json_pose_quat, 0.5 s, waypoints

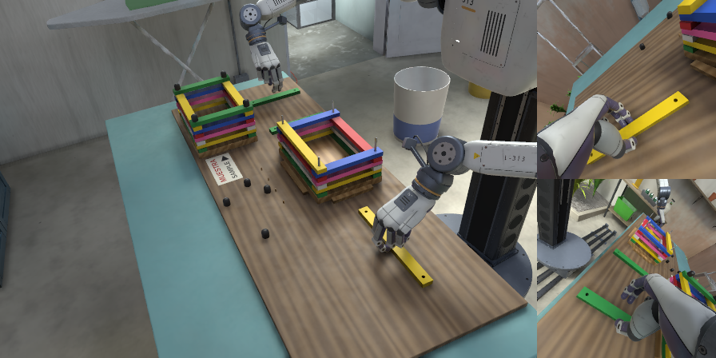R 420 -524 65, 0 0 -100, 9 100 0, 36, tips 15 21 124, 24 73 125, 6 72 125, -10 40 66, -21 39 59. L 522 195 27, 0 0 -100, -99 10 0, 23, tips 15 -27 125, 23 -65 126, 6 -65 126, -10 -40 67, -22 -39 60. Base. Camera 999 694 756, -31 -72 -63, -88 46 -10
{"right": {"position": [0.420, -0.524, 0.065], "rotation": [0.000, 0.047, 0.999, 0.001], "gripper": 0.036, "thumb": [0.015, 0.021, 0.124], "index": [0.024, 0.073, 0.125], "middle": [0.006, 0.072, 0.125], "ring": [-0.010, 0.040, 0.066], "little": [-0.021, 0.039, 0.059]}, "left": {"position": [0.522, 0.195, 0.027], "rotation": [0.001, -0.671, 0.742, 0.000], "gripper": 0.023, "thumb": [0.015, -0.027, 0.125], "index": [0.023, -0.065, 0.126], "middle": [0.006, -0.065, 0.126], "ring": [-0.010, -0.040, 0.067], "little": [-0.022, -0.039, 0.060]}, "base": [0.000, 0.000, 0.000]}

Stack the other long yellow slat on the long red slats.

{"right": {"gripper": 0.037, "middle": [0.006, 0.073, 0.125], "little": [-0.022, 0.039, 0.060]}, "left": {"position": [0.511, 0.163, 0.100], "gripper": 0.004, "thumb": [0.017, -0.048, 0.118], "index": [0.022, -0.055, 0.122], "middle": [0.005, -0.055, 0.121], "ring": [-0.010, -0.040, 0.063], "little": [-0.021, -0.039, 0.057]}}
